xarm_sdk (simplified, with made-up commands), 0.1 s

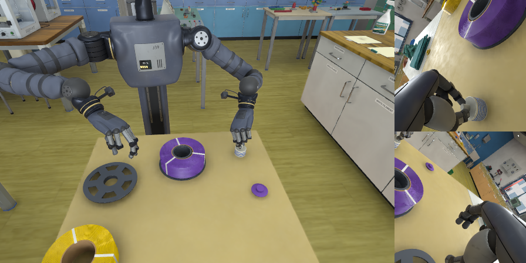R 562 -140 152, 33 6 -94, 60 76 26, 56, tips 15 11 124, 24 82 125, 6 83 126, -10 40 66, -22 39 60. L 513 278 50, 26 17 -95, -67 74 -5, 0, tips 15 -36 124, 16 -57 125, 6 -44 72, -10 -40 64, -21 -39 57. Base. Camera 1108 -57 621, -76 21 -61, 26 97 1
right.set_servo_cartesian([562.1, -139.5, 152.2, 164.6, 12.7, 138.5])
right.set_gripper_position(500)
right.move_thumb(15.1, 11.1, 124.2)
right.move_index(24.2, 82.4, 125.5)
right.move_middle(6.3, 82.6, 125.8)
right.move_ring(-10.0, 40.4, 65.9)
right.move_little(-21.7, 38.8, 59.5)
left.set_servo_cartesian([512.6, 278.2, 50.4, -176.9, 18.1, -137.2])
left.set_gripper_position(0)
left.move_thumb(15.3, -35.9, 123.5)
left.move_index(16.2, -57.4, 124.8)
left.move_middle(6.1, -43.8, 71.5)
left.move_ring(-9.9, -40.3, 63.5)
left.move_little(-21.1, -39.2, 57.2)
base.move(0.0, 0.0, 0.0)

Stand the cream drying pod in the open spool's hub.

right.set_servo_cartesian([562.1, -139.5, 152.3, 164.6, 12.7, 138.5])
right.set_gripper_position(499)
right.move_thumb(15.2, 11.1, 124.2)
right.move_index(24.1, 82.3, 125.5)
right.move_middle(6.3, 82.5, 125.8)
right.move_ring(-10.1, 40.4, 65.3)
right.move_little(-21.2, 39.2, 59.1)
left.set_servo_cartesian([512.7, 278.1, 51.4, -176.9, 18.1, -137.2])
left.move_thumb(16.2, -48.3, 119.2)
left.move_index(17.9, -45.5, 120.4)
left.move_middle(6.1, -43.8, 68.5)
left.move_ring(-10.0, -40.4, 61.5)
left.move_little(-20.1, -39.2, 54.5)
